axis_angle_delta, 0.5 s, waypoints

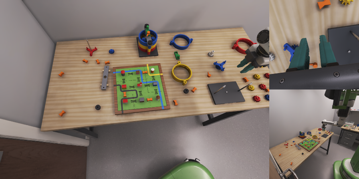R 552 -498 84, 0 -1 -100, -93 37 -1, 24. Base. Head -30 65. Camera 495 164 646, 37 -21 -91, -50 -87 0

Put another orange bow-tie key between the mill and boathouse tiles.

position: -11.3 -7.5 -0.4; rotation: 0.38 -0.26 0.89 0.7
base: 0.0 0.0 0.0
head: -0.1 -0.1
